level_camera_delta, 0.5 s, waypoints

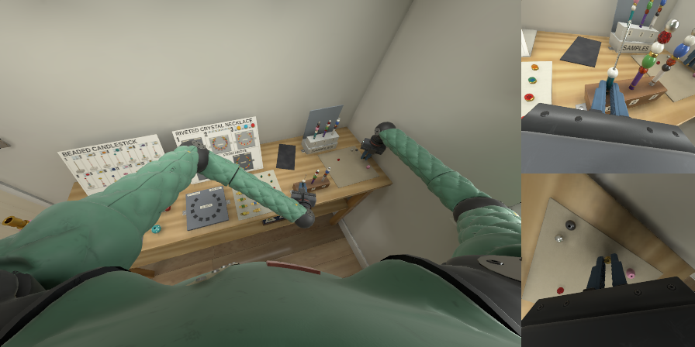R 619 811 663, 0 100 0, 90 0 -44, 12. L 212 776 449, 16 33 93, 99 0 -17, 10. Base. Camera 846, 0 83 56, 100 0 0

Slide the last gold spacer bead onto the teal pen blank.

R360396430501433500497 L500501500499500500490 B500500500
